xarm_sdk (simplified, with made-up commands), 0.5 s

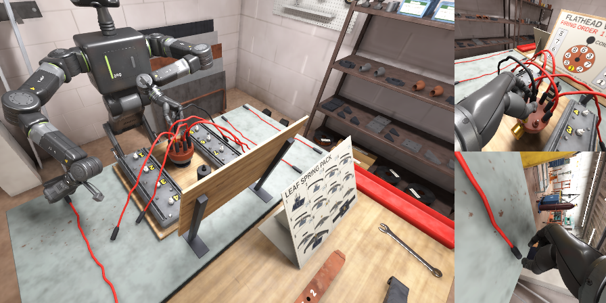R 438 -462 48, -64 -6 -77, 9 -100 0, 17, tips 15 24 124, 15 69 125, 6 43 74, -10 40 66, -21 39 60. L 516 6 209, 66 -35 -67, -50 -86 -5, 2, tips 16 -35 123, 16 -60 124, 6 -45 63, -10 -43 56, -22 -42 51. Base. Camera 1198 -338 764, -53 50 -68, 66 75 5
right.set_servo_cartesian([437.6, -461.9, 48.1, -180.0, 39.7, 5.2])
right.set_gripper_position(149)
right.move_thumb(14.9, 24.5, 124.2)
right.move_index(14.8, 69.1, 125.1)
right.move_middle(6.4, 43.5, 73.8)
right.move_ring(-9.6, 40.1, 65.7)
right.move_little(-21.3, 38.9, 59.7)
left.set_servo_cartesian([515.6, 5.6, 209.5, -176.1, -48.1, -32.9])
left.set_gripper_position(17)
left.move_thumb(16.3, -35.4, 123.3)
left.move_index(15.7, -59.9, 124.2)
left.move_middle(6.4, -44.8, 62.6)
left.move_ring(-10.5, -42.8, 55.7)
left.move_little(-21.9, -41.6, 50.9)
base.move(0.0, 0.0, 0.0)

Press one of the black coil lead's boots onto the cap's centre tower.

right.set_servo_cartesian([437.7, -461.6, 47.8, -180.1, 39.7, 5.2])
right.set_gripper_position(148)
right.move_thumb(15.0, 23.9, 124.7)
right.move_index(14.6, 68.7, 125.0)
right.move_middle(6.4, 43.7, 74.0)
right.move_ring(-9.7, 40.2, 65.1)
right.move_little(-21.0, 39.3, 59.0)
left.set_servo_cartesian([515.1, 7.4, 209.0, -176.0, -48.0, -33.0])
left.set_gripper_position(0)
left.move_thumb(18.0, -66.0, 109.0)
left.move_index(22.6, -28.5, 106.6)
left.move_middle(6.3, -44.8, 62.6)
left.move_ring(-10.7, -43.1, 55.3)
left.move_little(-21.2, -40.8, 51.8)
base.move(0.0, -0.1, 0.0)
